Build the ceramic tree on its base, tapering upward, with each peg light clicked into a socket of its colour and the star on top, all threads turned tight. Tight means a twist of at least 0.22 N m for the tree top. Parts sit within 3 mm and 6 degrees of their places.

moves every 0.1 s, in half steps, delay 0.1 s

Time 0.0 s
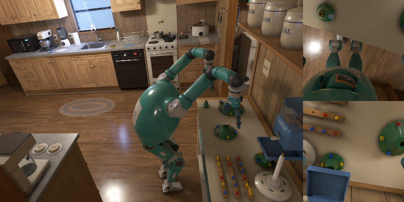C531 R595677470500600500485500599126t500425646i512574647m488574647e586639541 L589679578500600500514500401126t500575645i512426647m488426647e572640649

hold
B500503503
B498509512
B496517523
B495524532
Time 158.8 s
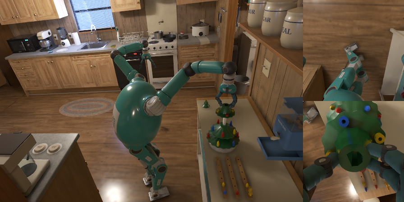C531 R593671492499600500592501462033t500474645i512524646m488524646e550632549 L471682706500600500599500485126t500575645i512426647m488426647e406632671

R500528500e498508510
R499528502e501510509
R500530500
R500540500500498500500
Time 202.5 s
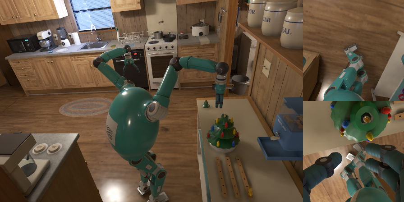C531 R586672502499600500471500404031t500476645i512523646m488523647e528619548 L427682680500600500600500510126t500575645i512426647m488426647e372632630

hold
hold
hold
hold
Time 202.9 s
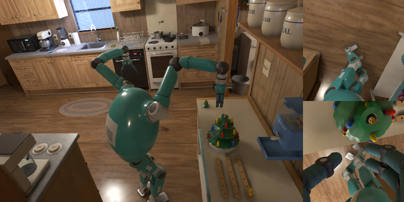C531 R587673503499600500471499404031t500476645i512523646m488523647e528619548 L427682681500600500599500510126t500575645i512426647m488426647e372632630

hold
hold
hold
hold
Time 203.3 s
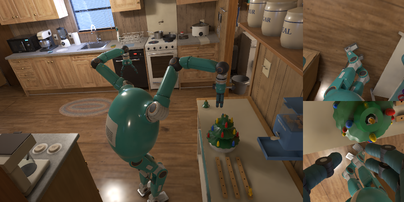C531 R587673503499600500471499404031t500476645i512523646m488523647e528619548 L427682681500600500599500510126t500575645i512426647m488426647e372632630

hold
R500490506t500494500i500505500m500505500
R501486520t500487500i500513500m500513500
R502502546
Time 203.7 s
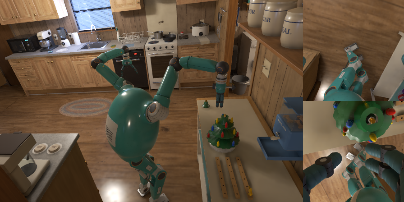C531 R587671505499600500471499404041t500470645i512528647m488528647e527619548 L427682681500600500599500510126t500575645i512426647m488426647e372632630

R505526572i500508500
R507542590i500503500
R507548596m500501500
R506548598
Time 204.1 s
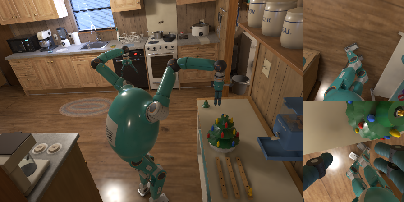C531 R588677520499600499471499404055t500463645i512536646m488536647e523627558 L427682681500600500599500510126t500575645i512426647m488426647e372632630

R506548598
R506550598
R506548598
R508548599
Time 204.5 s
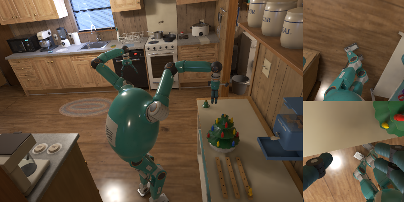C531 R589688541499600499471499404056t500463645i512536646m488536647e519636566 L427682681500600500599500510126t500575645i512426647m488426647e372632630

R507548601e485534522
R506550598
R506548598
R506550598
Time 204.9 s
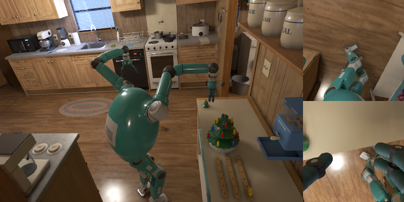C531 R590700565499600499471499404056t500463645i512536646m488536647e517645571 L427682681500600500599500510126t500575645i512426647m488426647e372631630

R506548598
R506548598
R507548596
R508550599
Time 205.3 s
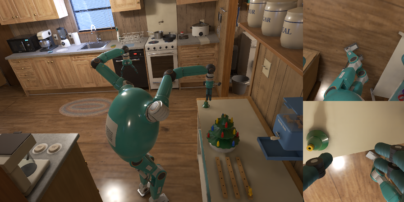C531 R591710584499600499471498404056t500463645i512536646m488536647e519653573 L427682681500600500599500510126t500575645i512426647m488426647e372631630

R507550596
R505552583
R505554566
R505546538
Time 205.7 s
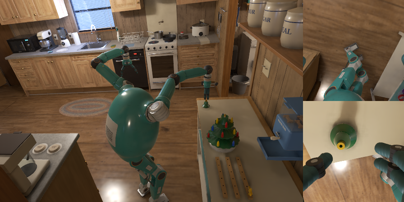C531 R592721603498600499471498404056t500463645i512536646m488536647e527662572 L427682681500600500599500510126t500575645i512426647m488426647e372631630

R503534514
R501516503
hold
hold
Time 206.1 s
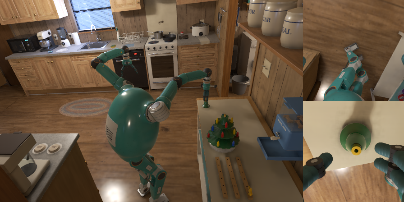C531 R592727607499600499471499404056t500463645i512536646m488536647e528665571 L427682681500600500599500510126t500575645i512426647m488426647e372631630

R501514498t500504500i500496500m500496500
R501530498t500505500i500495500m500495500
R500540496i500495500m500495500
R500538496502500501500t500504500i500495500m500495500
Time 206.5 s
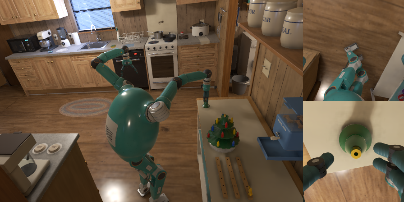C531 R592732606499600499471499404048t500467645i512532647m488532647e528667572 L427682681500600500599500510126t500575645i512426647m488426647e372631630

R499534497t500504500i500495500m500495500
R500528500t500504500i500495500m500495500
R502520501t500504500i500495500m500495500
R500512500t500504500i500495500m500495500
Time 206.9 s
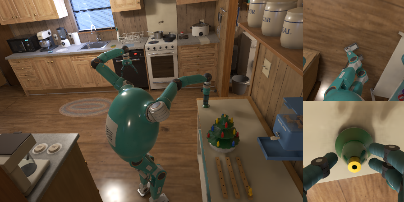C531 R592739606498600500471500404037t500472645i512526646m488526647e528670572 L427682681500600500599500510126t500575645i512426647m488426647e372631630

Rt500504500i500495500m500495500
Rt500504500i500495500m500495500
Rt500504500i500495500m500494500
Rt500503499i500497499m500497499
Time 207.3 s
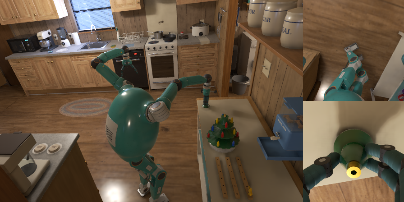C531 R592739606498600500471500404031t500475645i512522647m488522647e528671572 L427682681500600500599500510126t500575645i512426647m488426647e372631630

Rt500512496i500491497m500491497
Rt500521492i500485494m500485494
Rt500524490i500483493m500483493
Ri500482494m500482494
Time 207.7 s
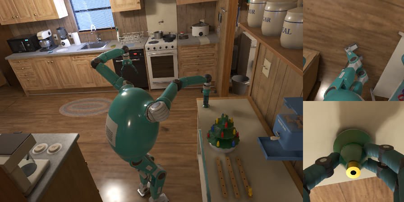C531 R592739606498600500471500404027t500477645i512521646m488520646e528671572 L427682681500600500599500510126t500575645i512426647m488426647e372631630

R500494500
R500486500
R500468500t500522491m500482493
R500454494500496500500
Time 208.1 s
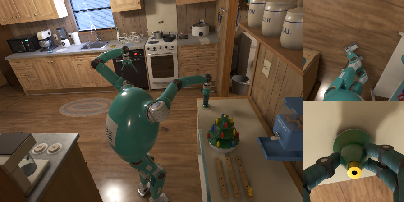C531 R592737606498600500471500404027t500477645i512521646m488520647e527669572 L427682681500600500599500510126t500575645i512426647m488426647e372632630

R502440467500490500500e484456503
R500434436500486500500
R499434416500484500500
R499436412498482499500
